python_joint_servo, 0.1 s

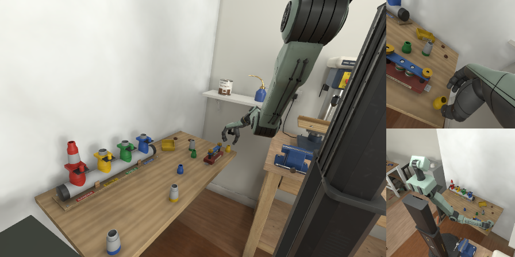R joints 79 24 64 34 -73 -69, 309 -547 83, 0 -1 -100, 96 -27 0, 46, tips 19 23 148, 30 89 150, 8 89 150, -13 49 80. Torso joints 799. Base. Camera 120 588 610, 35 -85 -38, -90 -41 10
arm.servo_j([1.376, 0.425, 1.120, 0.597, -1.272, -1.208])
arm.gripper.move(0.046)
arm.move_thumb(0.019, 0.023, 0.148)
arm.move_index(0.030, 0.089, 0.150)
arm.move_middle(0.008, 0.089, 0.150)
arm.move_ring(-0.013, 0.049, 0.080)
torso.move(0.799)
base.move(0.000, 0.000, 0.000)

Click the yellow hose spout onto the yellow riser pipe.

arm.servo_j([1.375, 0.428, 1.097, 0.600, -1.254, -1.219])
arm.gripper.move(0.047)
arm.move_thumb(0.020, 0.023, 0.148)
arm.move_middle(0.008, 0.090, 0.150)
